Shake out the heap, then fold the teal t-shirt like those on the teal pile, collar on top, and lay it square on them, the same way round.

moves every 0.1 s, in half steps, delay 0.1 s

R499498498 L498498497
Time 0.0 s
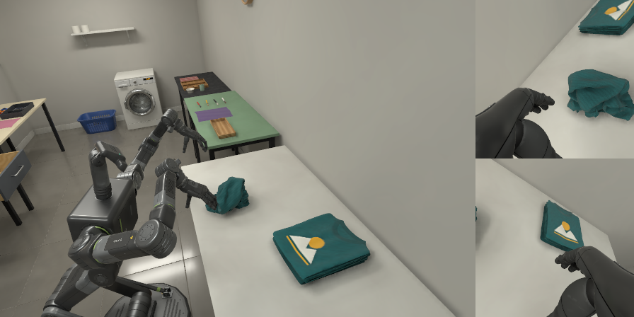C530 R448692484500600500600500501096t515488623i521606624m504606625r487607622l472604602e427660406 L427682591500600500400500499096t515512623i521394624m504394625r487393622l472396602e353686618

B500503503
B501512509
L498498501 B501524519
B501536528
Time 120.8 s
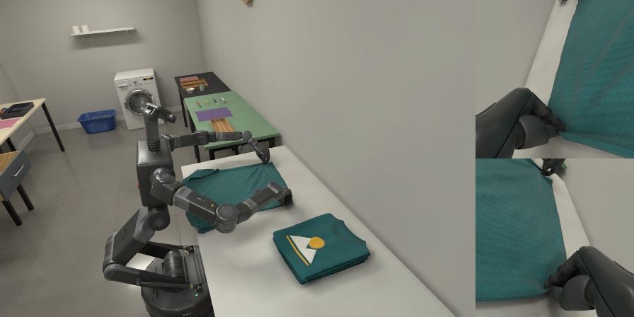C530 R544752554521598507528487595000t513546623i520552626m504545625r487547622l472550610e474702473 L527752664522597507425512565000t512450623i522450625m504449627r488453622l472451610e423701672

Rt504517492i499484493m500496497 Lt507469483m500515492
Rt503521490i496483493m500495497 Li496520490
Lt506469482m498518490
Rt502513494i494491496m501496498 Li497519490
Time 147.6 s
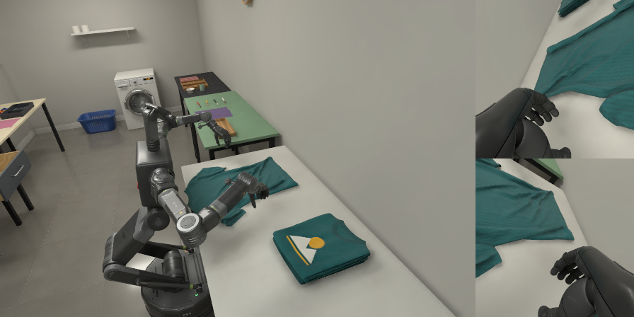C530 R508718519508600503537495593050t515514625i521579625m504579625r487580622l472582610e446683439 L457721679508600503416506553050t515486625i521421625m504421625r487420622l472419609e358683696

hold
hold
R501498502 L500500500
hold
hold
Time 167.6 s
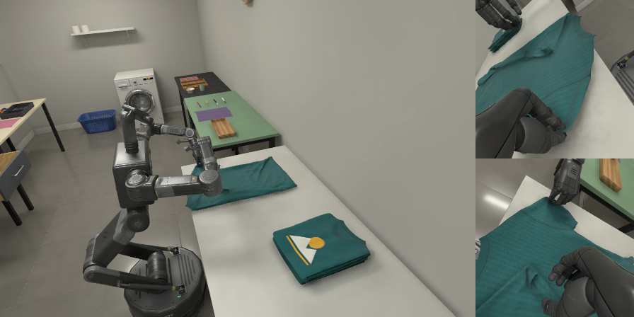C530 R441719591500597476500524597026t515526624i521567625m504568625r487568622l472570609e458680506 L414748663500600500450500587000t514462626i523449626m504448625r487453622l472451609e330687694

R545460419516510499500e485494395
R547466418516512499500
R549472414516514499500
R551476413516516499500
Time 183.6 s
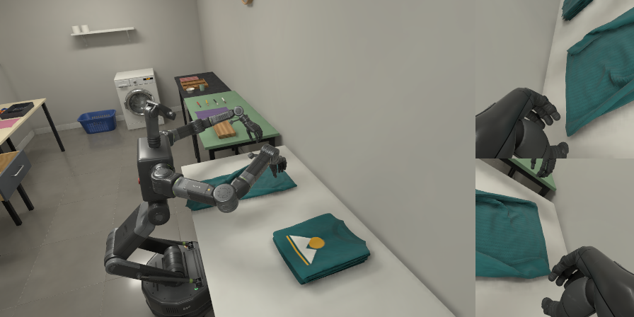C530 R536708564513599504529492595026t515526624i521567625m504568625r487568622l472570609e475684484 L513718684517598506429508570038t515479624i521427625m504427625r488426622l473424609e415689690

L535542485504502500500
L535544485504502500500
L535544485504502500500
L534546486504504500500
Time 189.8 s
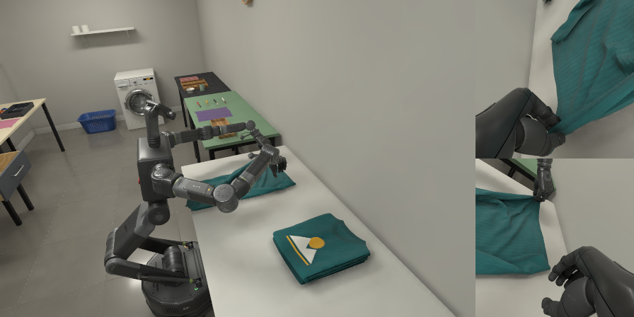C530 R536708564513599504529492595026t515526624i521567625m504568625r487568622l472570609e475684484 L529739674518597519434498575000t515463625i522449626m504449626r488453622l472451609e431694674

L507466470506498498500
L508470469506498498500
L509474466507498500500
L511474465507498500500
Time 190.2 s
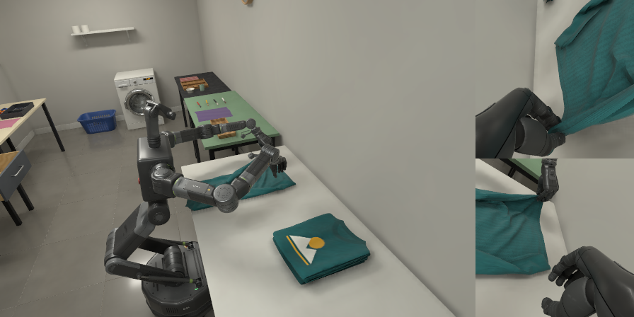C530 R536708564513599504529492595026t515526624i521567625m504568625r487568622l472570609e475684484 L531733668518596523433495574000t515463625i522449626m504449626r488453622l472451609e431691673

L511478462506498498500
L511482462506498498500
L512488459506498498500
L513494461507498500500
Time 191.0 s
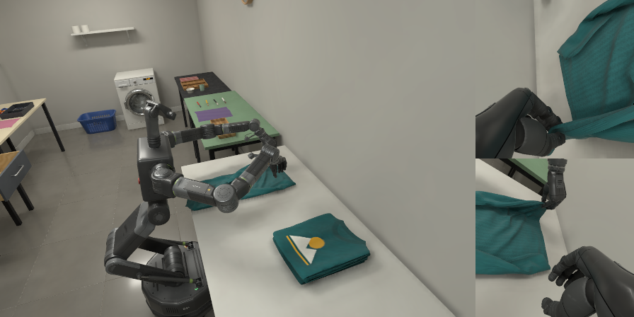C530 R536708564513599504529492595026t515526624i521567625m504568625r487568622l472570609e475684484 L537729653517593532431488572000t515463625i522449626m504449626r488453622l472451609e437688665

L511518465504498500500
L510522467
L509528473
L508530476
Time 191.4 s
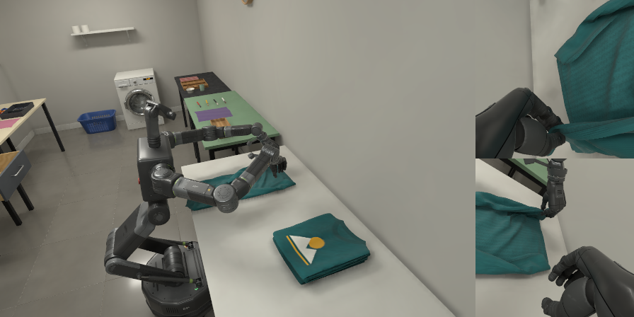C530 R536708564513599504529492595026t515526624i521567625m504568625r487568622l472570609e475684484 L540733646516592535430486570000t515463625i522449626m504449626r488453622l472451609e440689659

L506532477
L508532478
L505534482
L505534485
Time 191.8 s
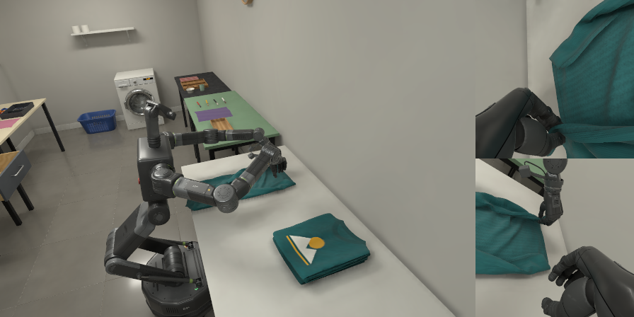C530 R536708564513599504529492595026t515526624i521567625m504568625r487568622l472570609e475684484 L542740641516592535430486570000t515463625i522450626m504449626r488453622l472451609e442691654

L502528489
L500520493
L500508496
hold
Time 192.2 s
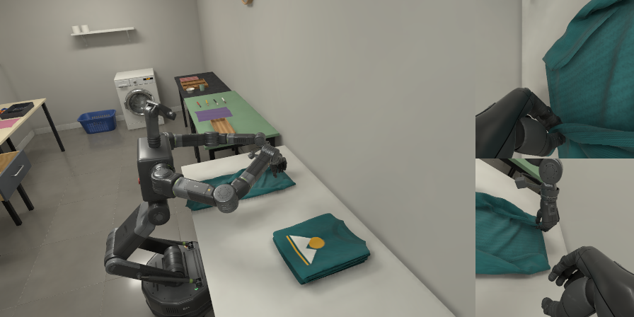C530 R536708564513599504529492595026t515526624i521567625m504568625r487568622l472570609e475684484 L543746639516592535430486570000t515463625i522450626m504449626r488453622l472451609e443694649

hold
hold
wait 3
L495496503
hold
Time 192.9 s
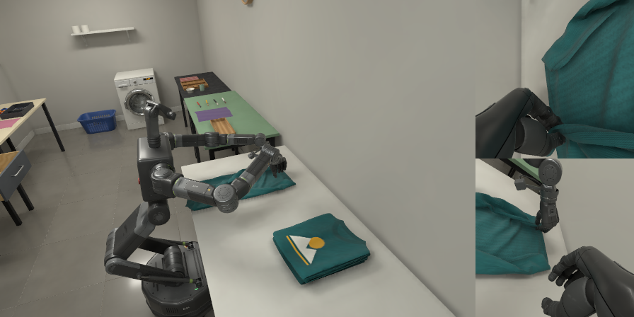C530 R536708564513599504529492595026t515526624i521567625m504568625r487568622l472570609e475684484 L543747638517592535430486570000t515463625i522450626m504449626r488453622l472451609e444694649

hold
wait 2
L497498499
L498500497
L498502494
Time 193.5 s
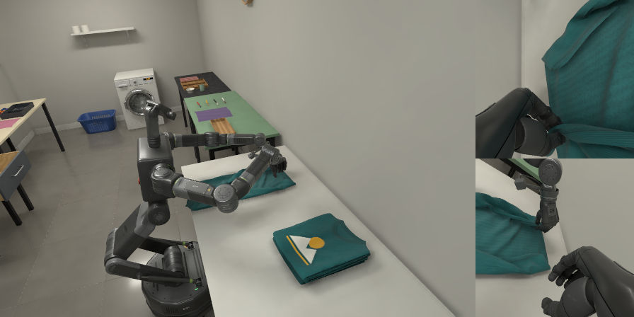C530 R536708564513599504529492595026t515526624i521567625m504568625r487568622l472570609e475684484 L543747639517592535430486570000t515463625i522450626m504449626r488453622l472451609e443694649

L498502494
L497502495
L497500495
hold
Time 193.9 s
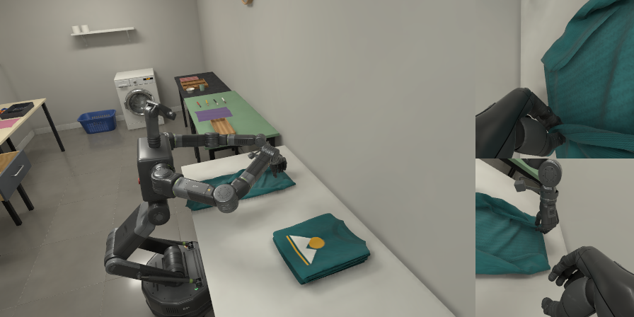C530 R536708564513599504529492595026t515526624i521567625m504568625r487568622l472570609e475684484 L544748638517592535430486570000t515463625i522450626m504449626r488453622l472451609e444694647

hold
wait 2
Lt502479493i498510496m500505497r500498500l500499500
Lt501491496i499500499m500496498r499492500l498492501
Lt500506498i499487500m500485500r499483500l499484501
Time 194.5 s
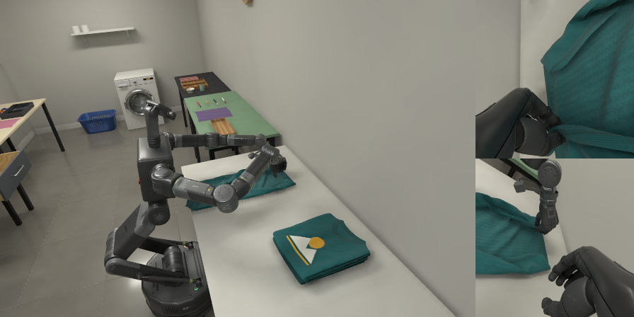C530 R536708564513599504529492595026t515526624i521567625m504568625r487568622l472570609e475684484 L544748637517592535430486570000t515463625i522449626m504449626r488452622l472450609e444694647

Lt500513499i499483500m500487500r500481500l500482500
Lt500516500i499481500m500486500
Lt500510501i500490500r501492500
Lt500503500i500497499l501496499
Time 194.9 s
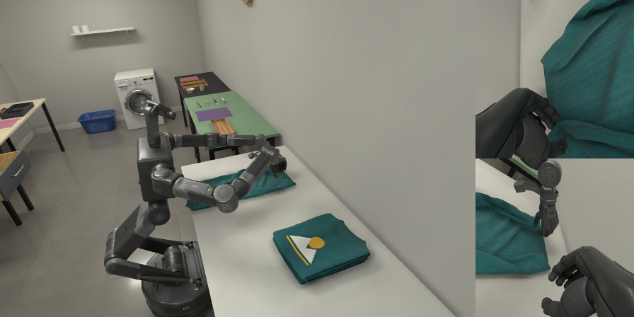C530 R536708564513599504529492595026t515526624i521567625m504568625r487568622l472570609e475684484 L544748637517592535430486570028t515475624i521431626m504433625r487433622l472432610e444694647

Lm500499500
Li500501500
Ll500499500
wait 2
L500498496
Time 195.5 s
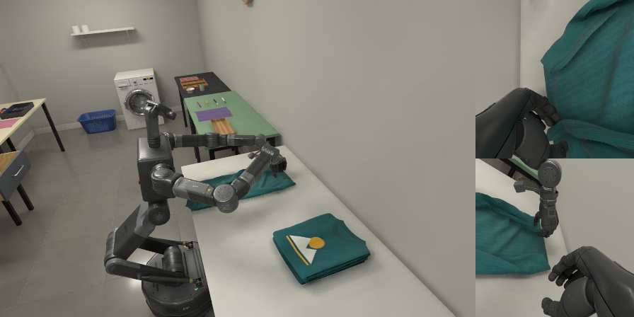C530 R536708564513599504529492595026t515526624i521567625m504568625r487568622l472570609e475684484 L544748637517592535430486570031t515476624i521430626m504430625r488431622l472428609e444694647

L501498490
L503498482
L504498476
L503498472
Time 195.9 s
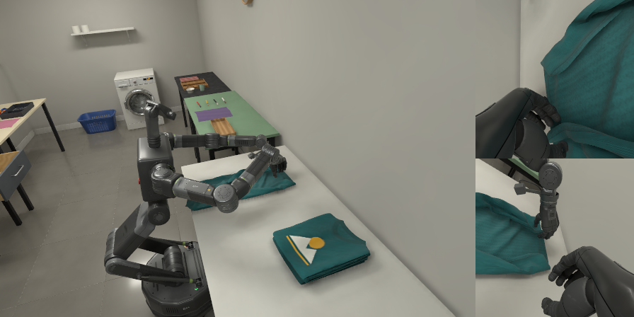C530 R536708564513599504529492595026t515526624i521567625m504568625r487568622l472570609e475684484 L545748635516592535430486570031t515476624i521430626m504430625r488431622l472428609e445694644

L504498473
L503498475
L499496472
L495482477
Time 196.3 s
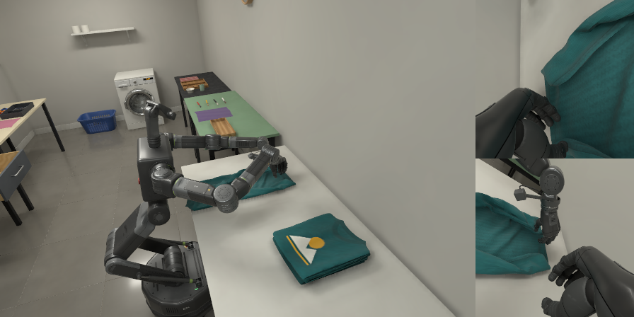C530 R536708564513599504529492595026t515526624i521567625m504568625r487568622l472570609e475684484 L547748629517592535430486570031t515476624i521431626m504430625r488431622l472428609e446693637

L491466482
L489452490e501480523
L488450493e499474524
L484444498498500501500
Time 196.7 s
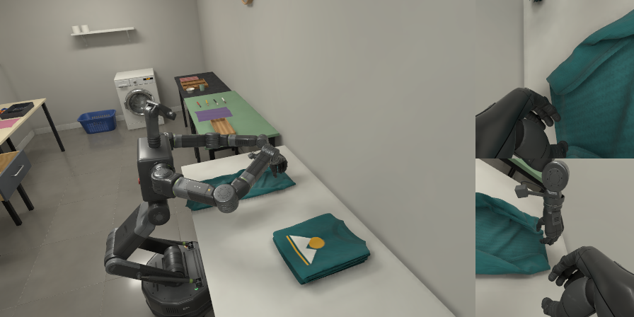C530 R536708564513599504529492595026t515526624i521567625m504568625r487568622l472570609e475684484 L546742625517592535430486570031t515476624i521431626m504430625r488431622l472428609e446691639

L477442501494500502500
L463434519487498501500
L446432535481498500500
L436436548479498501500
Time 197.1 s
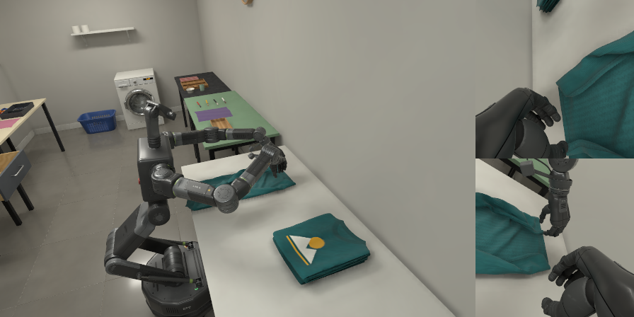C530 R537708564513599504529492595026t515526624i521567625m504568625r487568622l472570609e475684484 L541730627516594530430489571031t515476624i521430626m504430625r488431622l472428609e444686649

L430446554481498503500
L430454557483498504500
L431460559487500501500
L428462563487500501500e440500577
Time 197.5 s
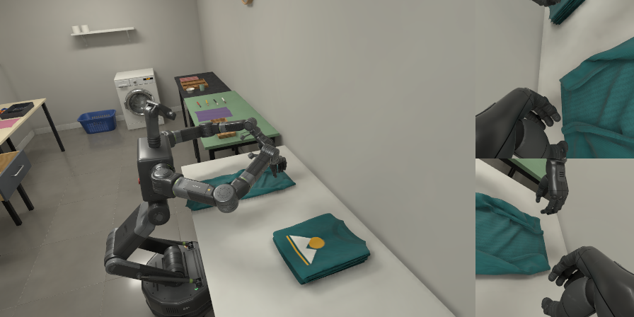C530 R536708564513599504529492595026t515526624i521567625m504568625r487568622l472570609e475684484 L527720637515597519429497571031t515476624i521430626m504430625r488431622l472428609e435686670

L427466564487500501500e437500572
L428466565488498503500e437498564
L428470563489498502500
L430470564489500502500
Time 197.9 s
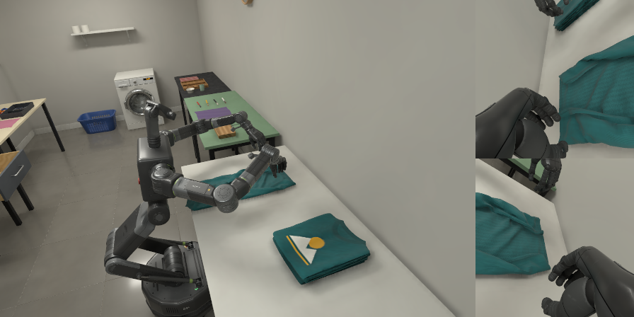C530 R536708564513599504529492595026t515526624i521567625m504568625r487568622l472570609e475684484 L514713649514598511429502570031t515476624i521431626m504430625r488431622l472428609e422686685

L431472563489500502500
L442478554
L459484536496500500500
L477490520
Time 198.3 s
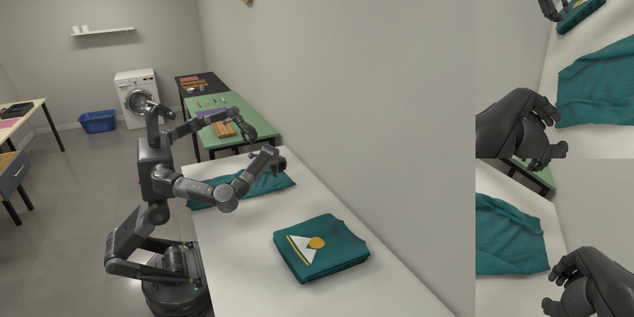C530 R536708564513599504529492595026t515526624i521567625m504568625r487568622l472570609e475684484 L501709660514599505429506570031t515476624i521431626m504430625r488431622l472428609e410687694

L492496505498500501500
hold
hold
hold
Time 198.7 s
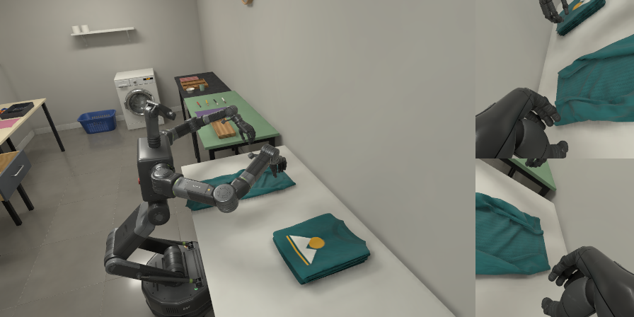C530 R536708564513599504529492595026t515526624i521567625m504568625r487568622l472570609e475684484 L500708662513599504429507570031t515476624i521431626m504430625r488431622l472428609e407687696

hold
hold
L499498498
hold
L499498498
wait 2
L502510484500504500500
L507524470500508500500
L513540454503512501500
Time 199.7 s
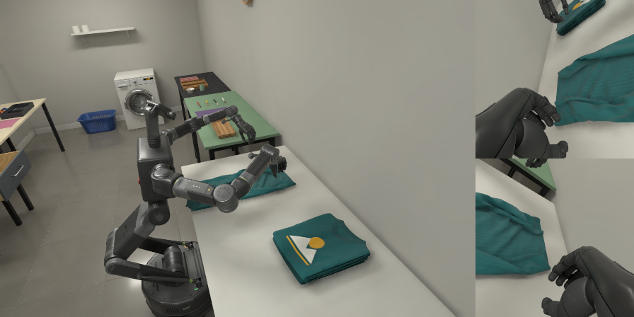C530 R536708564513599504529492595026t515526624i521567625m504568625r487568622l472570609e475684484 L500709661513599504429507570031t515476624i521431626m504430625r488431622l472428609e408687695

L516548444503514501500
L517554437503518501500e533516477
L517556437503520501500
L515556438503520501500
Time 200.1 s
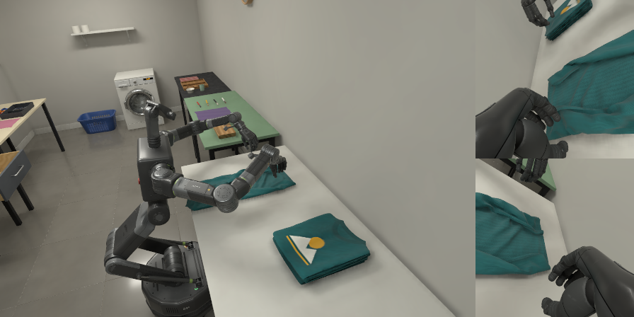C530 R536708564513599504529492595026t515526624i521567625m504568625r487568622l472570609e475684484 L503719650513599504436505577031t515476624i521431626m504430625r488431622l472428609e413691691

L515560438503522501500
L515562443503524501500
L515560450503526501500
L509556466503524501500
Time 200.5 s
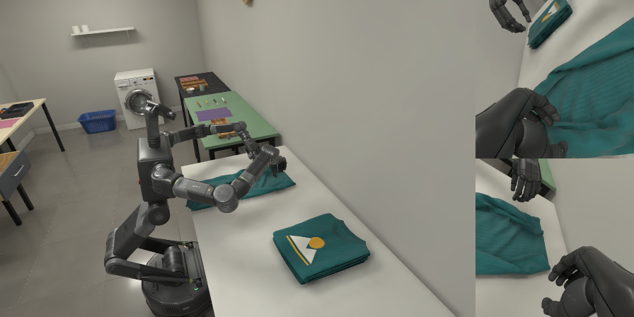C530 R536708564513599504529492595026t515526624i521567625m504568625r487568622l472570609e475684484 L507731638513599505449503586031t515476624i521431626m504430625r488431622l472428609e420696685

L503548482502520499500
L498536494
L497528499500504500500
L498524501
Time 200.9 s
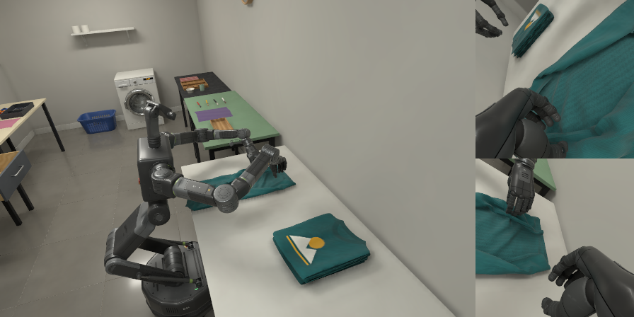C530 R536708564513599504529492595026t515526624i521567625m504568625r487568622l472570609e475684484 L508741633513599504461501592031t515476624i521431626m504430625r488431622l472428609e423701680

L498524501
L497526499
L496526500
L498520501
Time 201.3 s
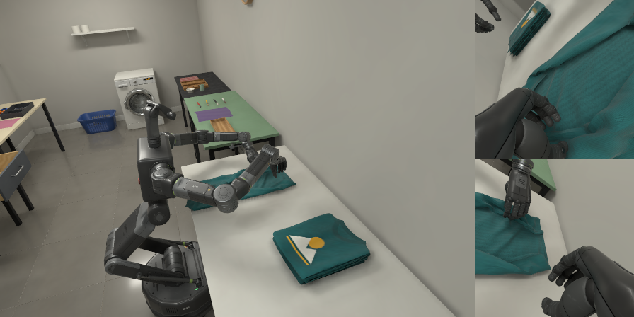C530 R536708564513599504529492595026t515526624i521567625m504568625r487568622l472570609e475684484 L508746633513599504461501592031t515476624i521431626m504430625r488431622l472428609e423704680

L498512501
L498506501
hold
hold
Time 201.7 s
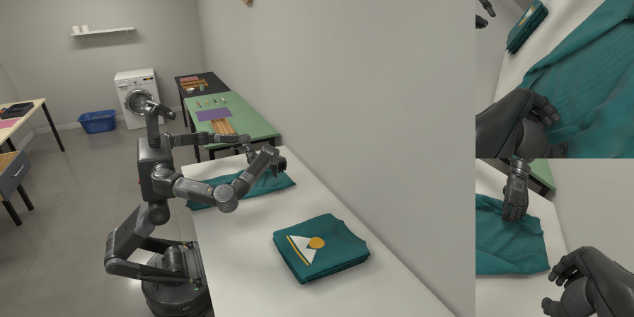C530 R536708564513599504529492595026t515526624i521567625m504568625r487568622l472570609e475684484 L508750633513599504461501592031t515476624i521431626m504430625r488431622l472428609e422706679

hold
L497498499
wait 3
Li500501500r500501500l500501500
Lt500496500i500506500m500505500r500506500l500505500
hold
Lt500496500i500506500m500505500r500506500l500505500
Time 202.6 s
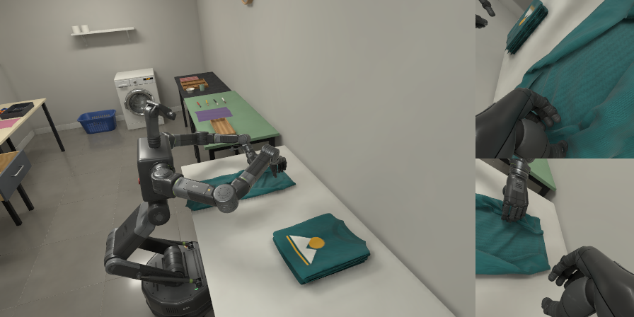C530 R536708564513599504529492595026t515526624i521567625m504568625r487568622l472570609e475684484 L508750633513599504461501592026t515474624i521434626m504433625r488434622l472431609e422706679

Lt500496500i500506500m500505500r500506500l500505500
Li500506500m500505500r500506500l500505500
Lt500496500i500506500m500505500r500506499l501505500
Lt500496500i500506500m500505500r500506499l501505500
